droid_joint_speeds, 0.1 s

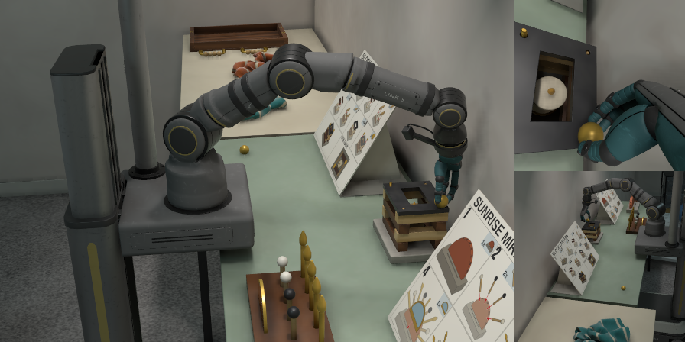R joints 24 49 16 62 3 63 -66, 572 -103 137, -23 -27 -94, 60 72 -35, 21, tips 12 21 105, 19 54 105, 3 55 105. Torso joints 555. Base. Camera 100 -1430 836, 6 91 -42, 100 -8 -3

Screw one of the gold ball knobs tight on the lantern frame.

[-0.42, -0.32, -0.60, 0.48, 0.02, -0.58, 1.93, 0.92, 0.000, 0.000, 0.000, 0.000, 0.000, 0.000, 0.000, 0.000, 0.000, 0.000, 0.000, 0.000, 0.00]
